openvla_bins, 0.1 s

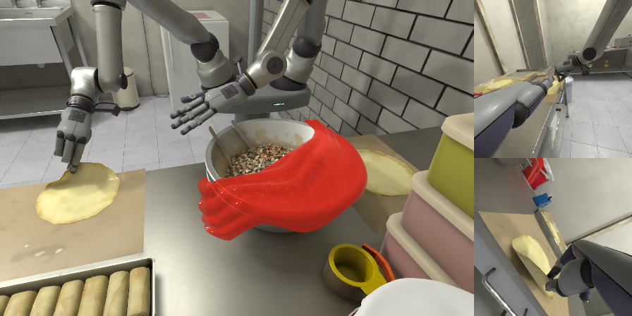R -430 23 688, -33 93 17, 38 29 -88, 0, tips 15 44 138, 23 55 138, 5 37 96, -11 28 71. L -101 -112 788, -49 56 67, 66 -27 70, 34, tips 61 -114 82, 33 -159 106, 6 -170 111, -22 -162 105. Camera 486, 2 -80 -60

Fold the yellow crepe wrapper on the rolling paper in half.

129 128 125 140 126 131 0 128 128 128 128 128 128 128 128 128 128 128 128 128 128 128 128 128 128 82 128 128 128 128 128 128 128 128 128 128 128 128
